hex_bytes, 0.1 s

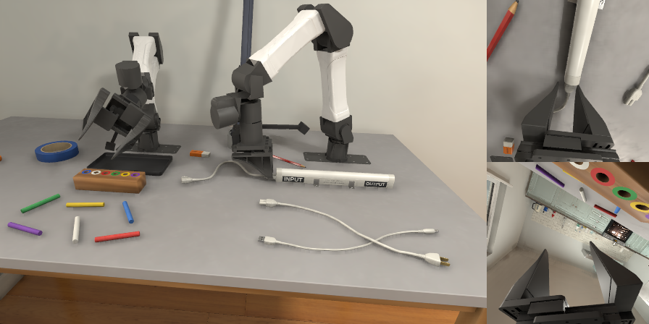R -319 264 640, -5 19 -98, 79 61 8, 75. L 80 366 729, 10 100 0, -12 1 -99, 31. Camera 388, 1 42 91, 100 -2 0

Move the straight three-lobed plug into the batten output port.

8008008008008008000008067FC81A80080080095D
